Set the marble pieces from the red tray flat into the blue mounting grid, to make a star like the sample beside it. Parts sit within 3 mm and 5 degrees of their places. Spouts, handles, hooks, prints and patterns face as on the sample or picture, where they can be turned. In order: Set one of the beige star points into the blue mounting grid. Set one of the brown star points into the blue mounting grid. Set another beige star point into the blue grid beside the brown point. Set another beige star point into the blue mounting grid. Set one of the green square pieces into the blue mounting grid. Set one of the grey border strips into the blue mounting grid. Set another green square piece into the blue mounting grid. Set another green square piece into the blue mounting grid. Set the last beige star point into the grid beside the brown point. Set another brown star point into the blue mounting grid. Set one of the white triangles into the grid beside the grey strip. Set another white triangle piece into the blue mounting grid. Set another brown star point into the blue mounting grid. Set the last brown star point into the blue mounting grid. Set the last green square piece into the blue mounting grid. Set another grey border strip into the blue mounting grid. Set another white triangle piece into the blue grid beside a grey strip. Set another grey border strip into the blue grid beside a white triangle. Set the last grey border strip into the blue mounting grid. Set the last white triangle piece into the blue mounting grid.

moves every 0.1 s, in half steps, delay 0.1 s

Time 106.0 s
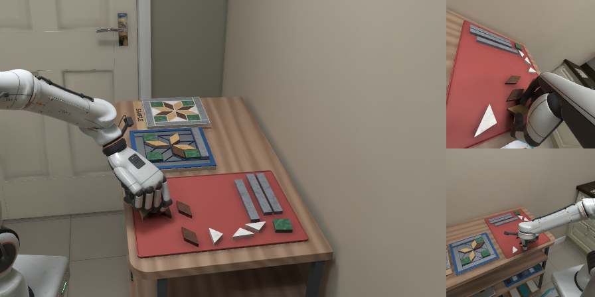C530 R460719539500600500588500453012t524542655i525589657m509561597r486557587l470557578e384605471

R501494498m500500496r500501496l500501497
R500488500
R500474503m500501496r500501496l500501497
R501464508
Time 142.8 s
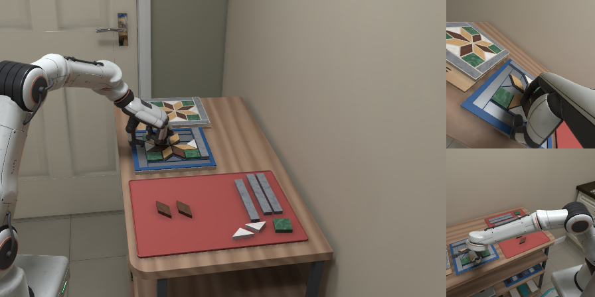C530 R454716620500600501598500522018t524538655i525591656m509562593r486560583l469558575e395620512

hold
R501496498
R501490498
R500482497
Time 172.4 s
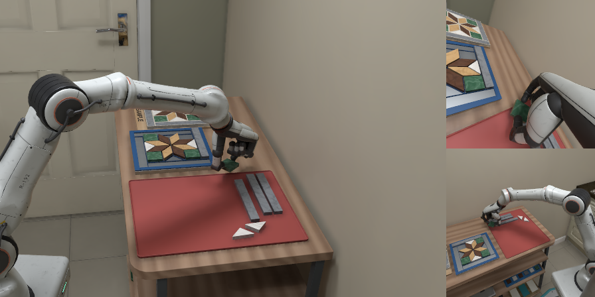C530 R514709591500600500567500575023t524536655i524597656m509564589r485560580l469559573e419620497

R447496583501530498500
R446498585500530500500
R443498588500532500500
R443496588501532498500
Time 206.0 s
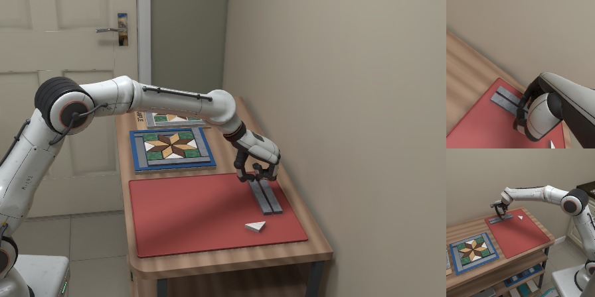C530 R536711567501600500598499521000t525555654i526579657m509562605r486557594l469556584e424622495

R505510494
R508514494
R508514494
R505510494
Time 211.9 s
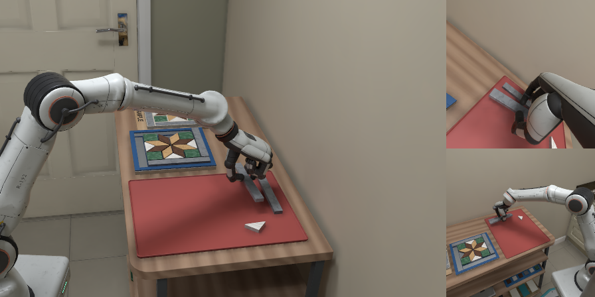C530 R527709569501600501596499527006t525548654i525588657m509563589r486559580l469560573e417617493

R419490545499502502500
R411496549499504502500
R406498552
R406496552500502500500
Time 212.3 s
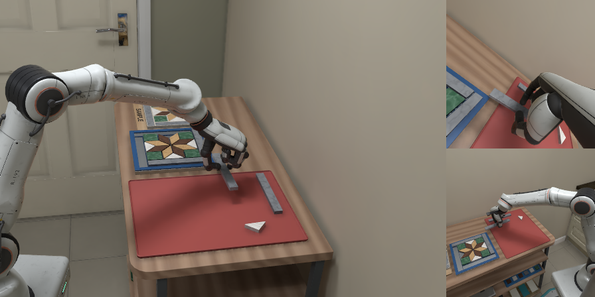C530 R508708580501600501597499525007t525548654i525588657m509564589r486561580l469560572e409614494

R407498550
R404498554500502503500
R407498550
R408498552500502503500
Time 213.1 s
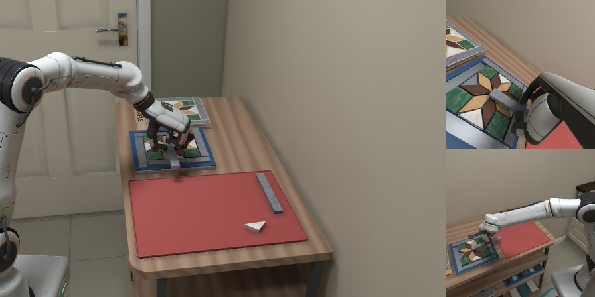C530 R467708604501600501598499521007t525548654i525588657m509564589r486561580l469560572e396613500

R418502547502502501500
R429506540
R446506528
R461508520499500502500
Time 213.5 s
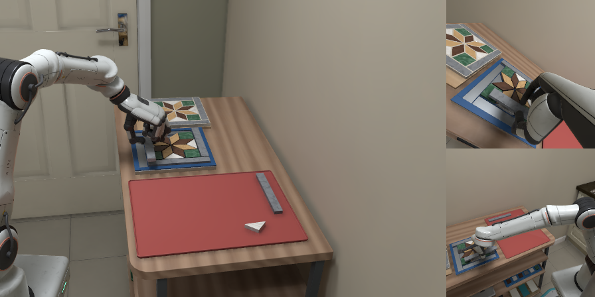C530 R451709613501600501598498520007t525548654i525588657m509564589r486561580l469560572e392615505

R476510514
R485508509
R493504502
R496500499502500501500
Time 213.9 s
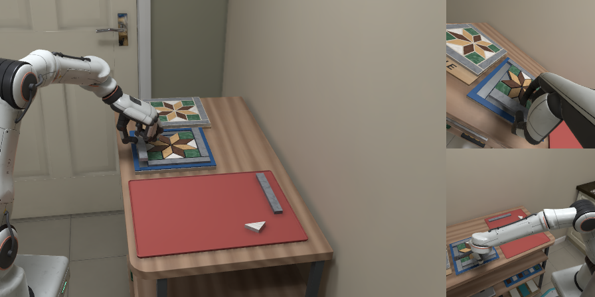C530 R447711615501600500598499519007t525548654i525588657m509564589r486561580l469560572e392616507

hold
hold
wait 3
R501498498
hold
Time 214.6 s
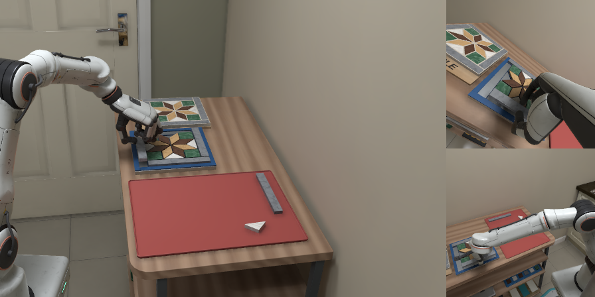C530 R446712615501600501598499519007t525548654i525588657m509564589r486561580l469560572e392616507

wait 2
R501500498
R500504500500498500500
R498508499
R500510497
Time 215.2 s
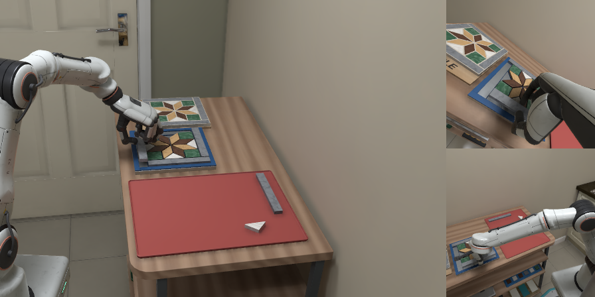C530 R447713616500600501598499520007t525548654i525588657m509564589r486561580l469560572e392616507

R501510498
R501510498
R500506497
R500502497
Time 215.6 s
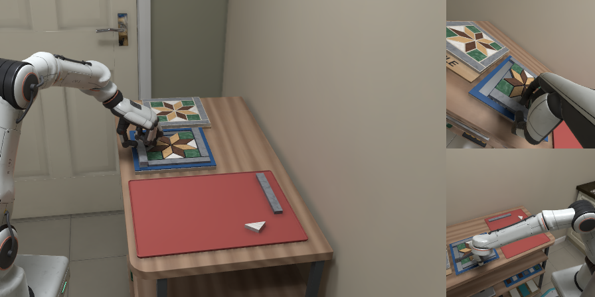C530 R447716615500600501598499520007t525548654i525588657m509564589r486561580l469560572e392617508

R498500499
hold
hold
R500500497t500505498i500495499
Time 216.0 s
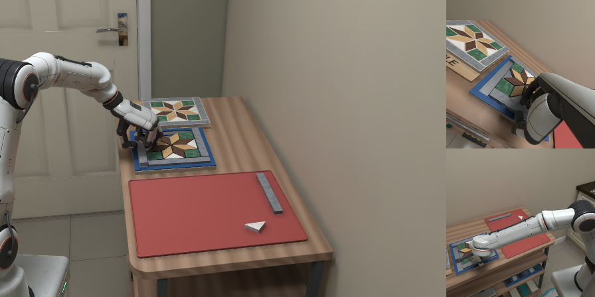C530 R447716616501600501598499520007t525548654i525588656m509564589r486561580l469560572e392617508

Rt500502499i500498499
Rt500499500i500501500
Ri500502500
Rt500498500i500503500
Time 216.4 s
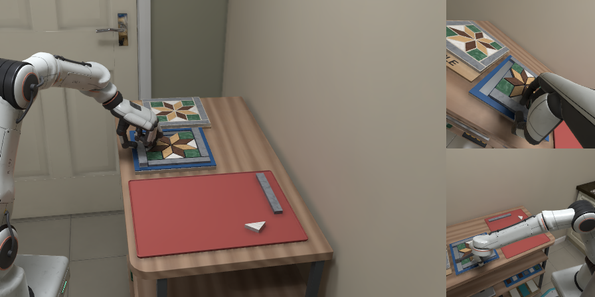C530 R447716615501600501598499520007t525547655i525588656m509564589r486561580l469560572e392617508

Rt500498500
hold
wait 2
R501494498i499502501
R501486498
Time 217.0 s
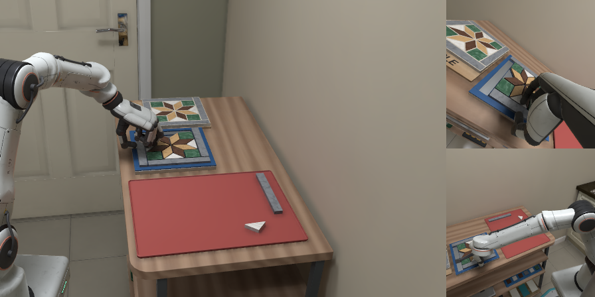C530 R447716615501600501598499520010t525545655i525590656m509564589r486561580l469560572e392617508

R503478497t500499500i500500501m500499503r501499502l500499502
R508476494t500498500i500499500m500499508l500497504
R523478488m500499508r501497509l500497508
R538484479m500500509r500498506l500499505
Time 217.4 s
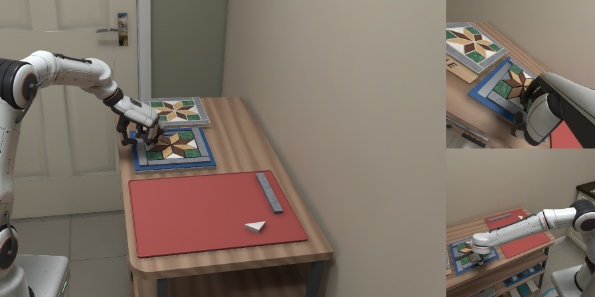C530 R448712615501600501598499520011t525544654i525591657m509562594r487560582l469558575e392616506

R554488472m500500508r499499504l501500503
R570490465m500499507r499500503l501500502
R583494459
R589498454m500500503r500500503l500500502
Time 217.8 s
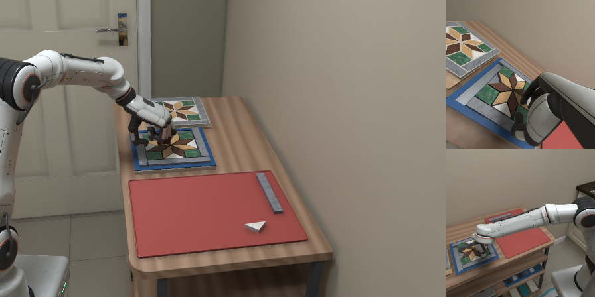C530 R462709608500600501598500520012t525543655i525591657m509562603r486558589l469557580e396615503

R593500452500500500500r500500503l500500502
R593498452r500500503l500500502
R593498452r500500503
R591498453r500499502l501499501
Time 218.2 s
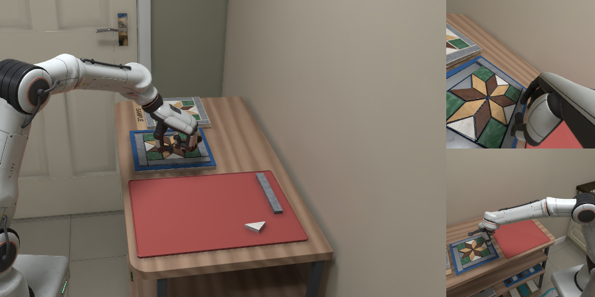C530 R483710598499600501598500521012t525543655i525591657m509562605r486558592l469557583e403615500

R592498454l501499501
R592496454l501499501
R593498452
R592498454
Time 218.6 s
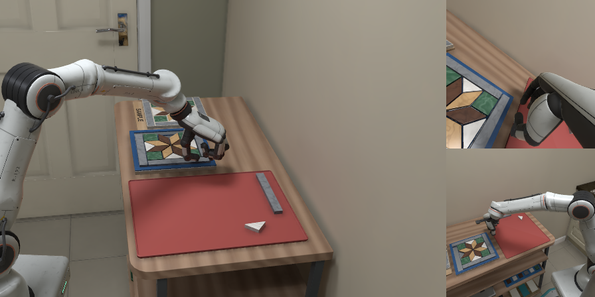C530 R504710588499600500598501521012t525543655i525591657m509562605r486557594l470555584e411617499

R592498454
R592498454
R592498454
R589498454
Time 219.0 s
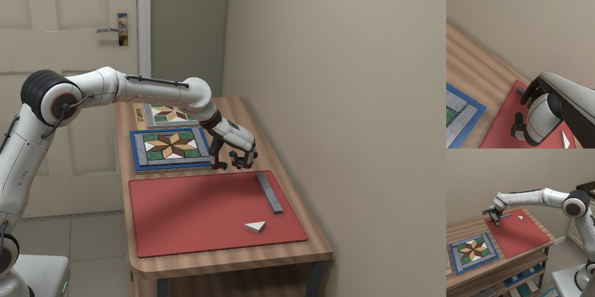C530 R525710578499600500598501521012t525543655i525591657m509562605r486557594l470555584e420621499

R581504458
R568510465
R553514473
R538514479
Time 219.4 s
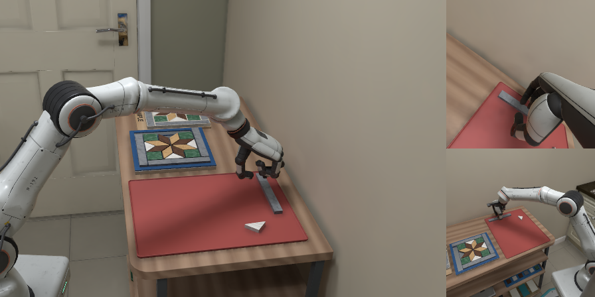C530 R542712570499600500598501521012t525543655i525591657m509562605r486557594l470555584e429627498

R523514488
R513514490
R505508497
R501502498
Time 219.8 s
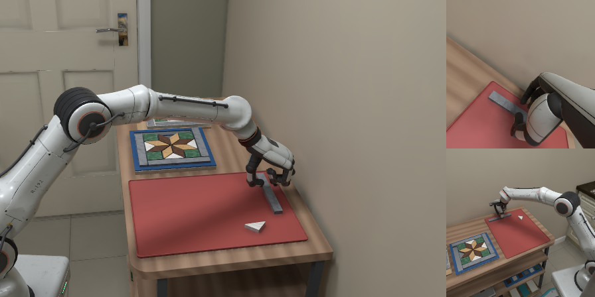C530 R547715567500600500598500520012t525543655i525591657m509562605r486557594l470555584e432629499

hold
R497498497
hold
hold
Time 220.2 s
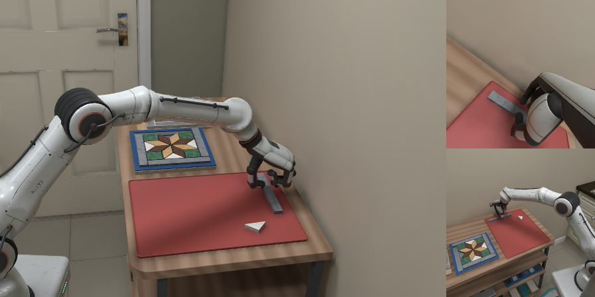C530 R547716567500600500598500520012t525543655i525591657m509562605r486557594l470555584e432629499

hold
hold
hold
R496496499
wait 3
R500506497
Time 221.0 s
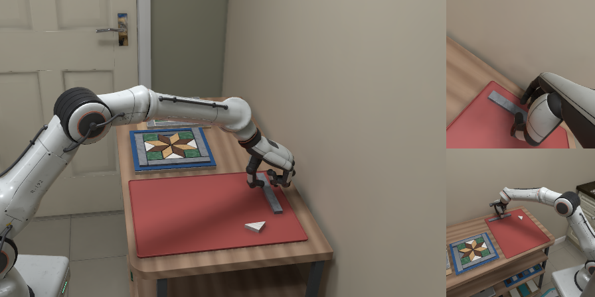C530 R547715567500600500598500520012t525543655i525591657m509562605r486557594l470555584e432629499

R500512497
R498514499
R498510499
R498508499
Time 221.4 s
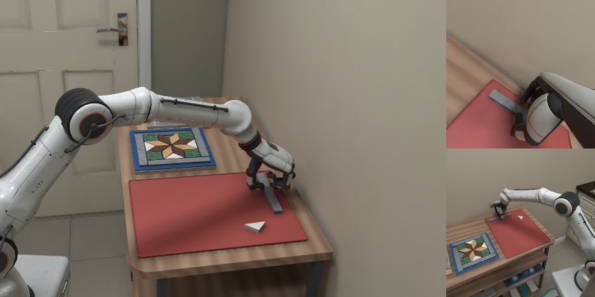C530 R547718567500600500598500520012t525543655i525591657m509562605r486557594l470555584e432629499

hold
hold
R498498499
hold
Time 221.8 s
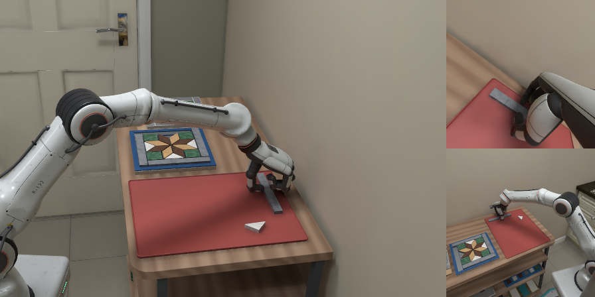C530 R547719567500600500598500520012t525543655i525591657m509562605r486557594l470555584e432630499

hold
R497494497t499503500i500497500
Rt500505500i501495500
hold
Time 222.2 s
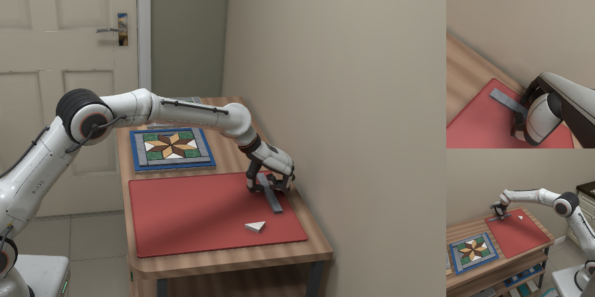C530 R547719567500600500598500520010t524544655i525590657m509562605r486557594l470555584e432629499

Rt500503500i501495500
Rt500498500i500499500
R498498499t500501498i500497498m500500499r500500498l500500499
R498494499t501504497i501495497m500499495r500500496l500500496
R498486499r500500496l501501496
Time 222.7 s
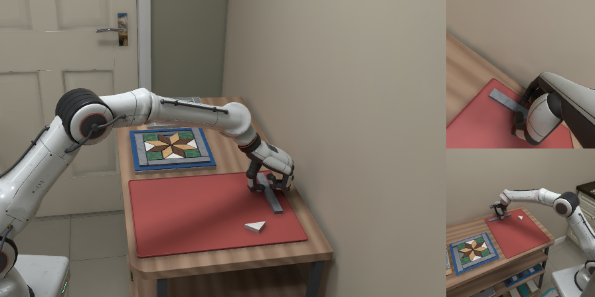C530 R547719567500600500598500520007t524546654i525586656m509562604r486557592l470555583e432629499

R497470500501498498500t501506498i501493497m500500495r500500496l501501496
R492458504501496498500t500507498m500500495r500500496l501501496
R481456513500492500500r500500496
R471462523500486500500m500500496r500501496l500501497
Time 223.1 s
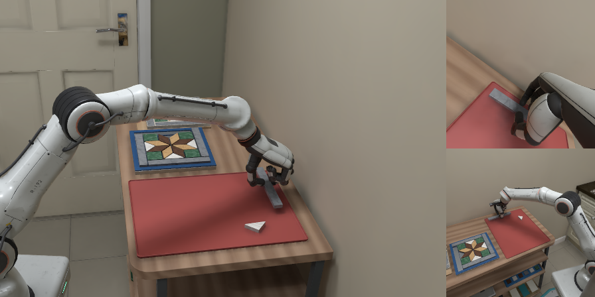C530 R545712569501600501597499524007t524546655i525586656m509561597r486557587l470557578e430627498

R459472534500480500500m500500496r500501496l500501497
R449482543500474500500
R441490553500468500500m500500496r499501496l500501497
R435496558502466501500
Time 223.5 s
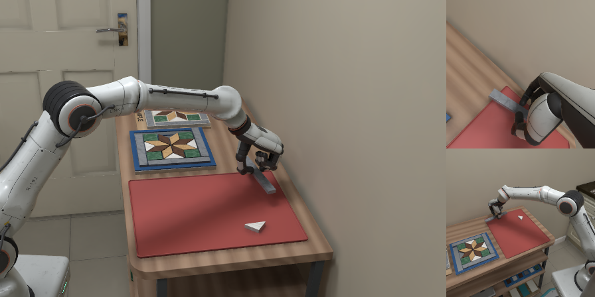C530 R535708579501600500591499542007t524546655i525586656m509561593r486558583l470558575e425624498

R432496558502466501500m500501497r499501497l500501498
R431496559502464501500m500502498r500502498l500501499
R432496561502464501500
R433496559502466501500
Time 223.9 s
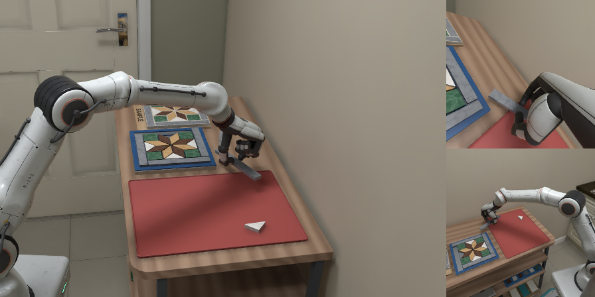C530 R520708592501600500576499565008t524546655i525586656m509563590r486559580l469559572e421623500

R431496559502466501500m500501499r499502499
R431496559502464501500
R432496561502464501500
R433498559503466503500
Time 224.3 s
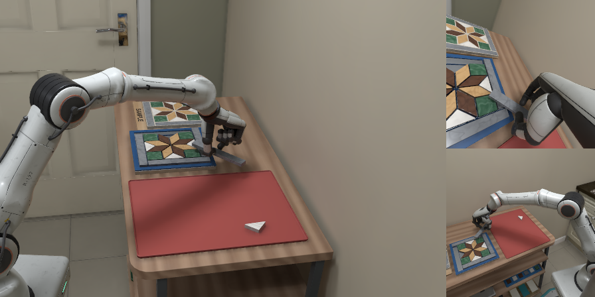C530 R505708606502600500556499583008t524546655i525586656m509564589r485561579l469559572e419623503

R432498561503466503500
R432496558502466501500
R431496559502466501500
R431496562500464503500
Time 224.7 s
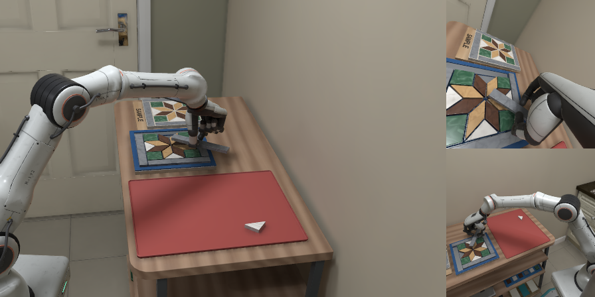C530 R490708620501600500532499595008t524546655i525586656m509564589r485561579l469559572e418625508

R433498559500464503500
R432498561503464503500
R432496561503466503500
R433498559502466501500
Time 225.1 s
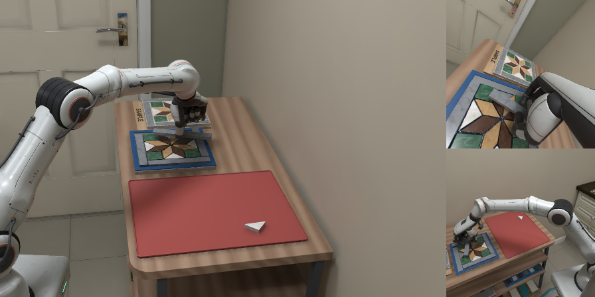C530 R475708634501600500505500600008t524546655i525586656m509564589r485561579l469559572e418631516

R440502551502470501500
R449506543502474501500
R462506534502480501500
R471508526502486501500
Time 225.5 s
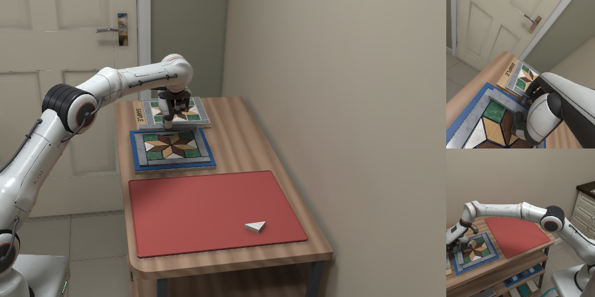C530 R464710644501600500484500599008t524546655i525586656m509564589r485561579l469559572e419639524

R481508513502492501500
R489508507502494501500
R495502503
hold
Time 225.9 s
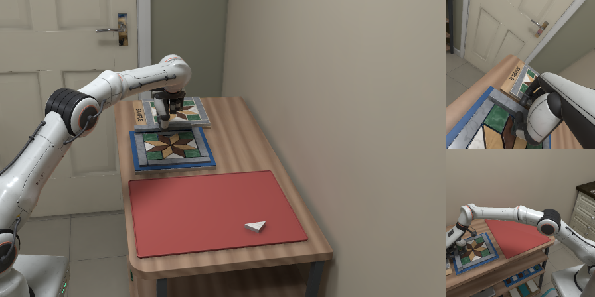C530 R461712647501600500479500598008t524546655i525586656m509564589r485561579l469559572e419641526

hold
R498498499
hold
hold
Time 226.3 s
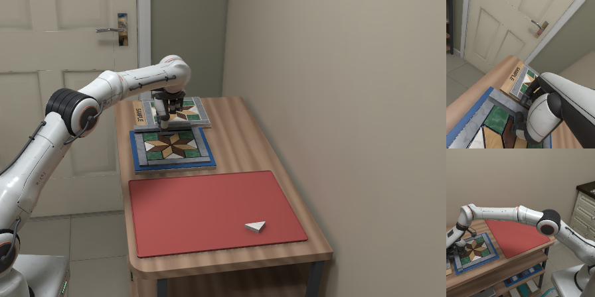C530 R461712647501600501479499598008t524546655i525586656m509564589r485561579l469559572e419642526

R500498497
R500502497
R498508499
R498510499
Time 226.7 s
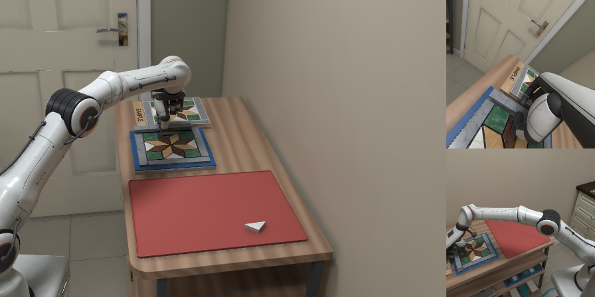C530 R461713647501600501479499598008t524546655i525586656m509564589r485561579l469559572e419642526

R498510499
R498508496
R498506496
R500502497t501508496i501494498
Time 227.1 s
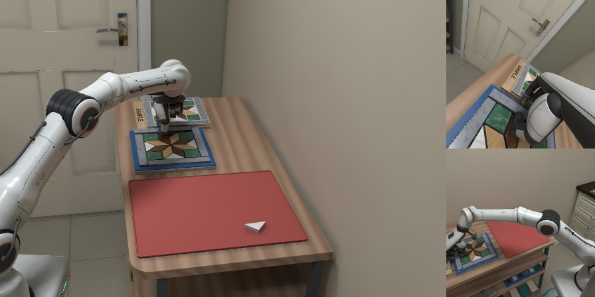C530 R461716647500600501479499598008t524546655i525586656m509564589r485561579l469559572e419642526

hold
R498498499
hold
hold
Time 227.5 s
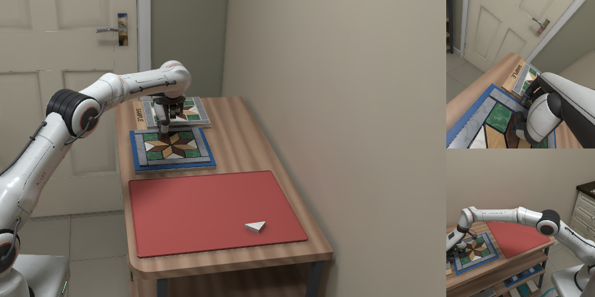C530 R461716647500600501479499598008t524546654i525586657m509564589r485561579l469559572e419642526

Rt500505498i501495498
Rt500502499i500498499
Rt500499500i500501500
Rt500498500i500502500
Rt500497500i500503500
Ri499504500m500498506r500498505l501498503
Rm500497510l500498504
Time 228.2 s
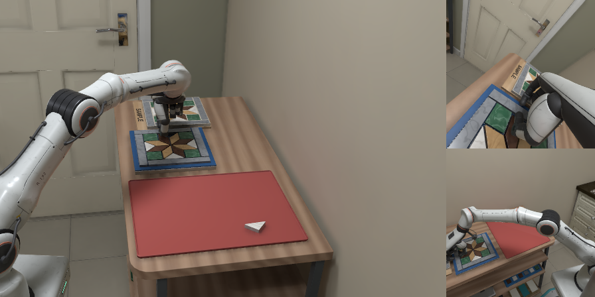C530 R461716647501600501479499598011t524544654i525588657m509564589r485561579l469559572e419642526

Ri500501499m500498512r500497510l501497508
Rm500500509l500499505
R500492497m500501506r500500505
R500484497r500500503l501500502
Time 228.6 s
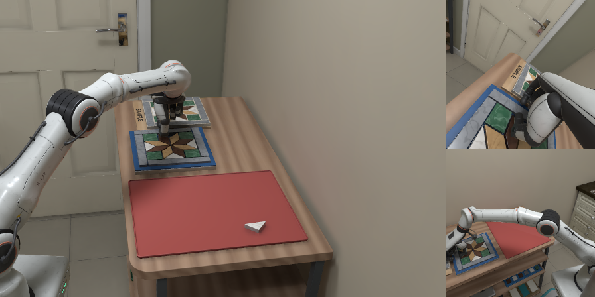C530 R461716647500600501479499598012t524543654i525590657m509561602r486557589l469556580e419642526

R501478493m500500503r500500503l501500502
R505478488r500500503l501500502
R511480478r500500502l501500502
R519482464
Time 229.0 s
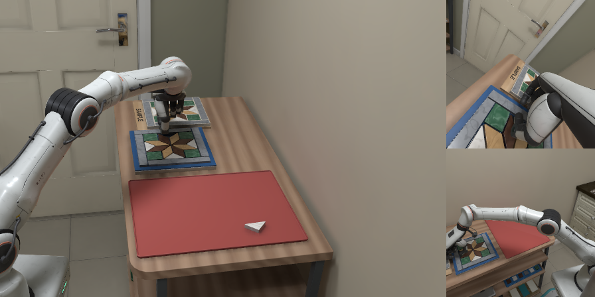C530 R462712645501600501479499598012t524543654i525590656m509562605r486558592l469556582e419640525

R530484447r500499501l501499502
R537490432499498502500
R545494420
R550498414
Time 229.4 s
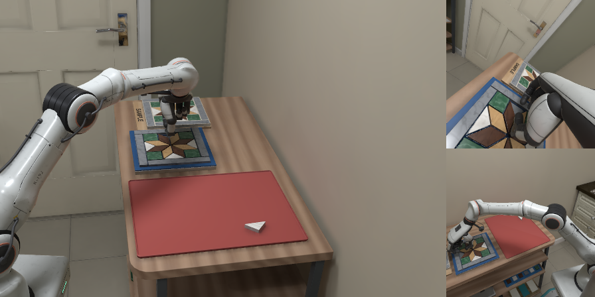C530 R469709633500600501479499598012t524543654i525590656m509562605r486557594l470555584e421633516

R552498411500498500500
R551498413
R551498410
R551498410497498500500
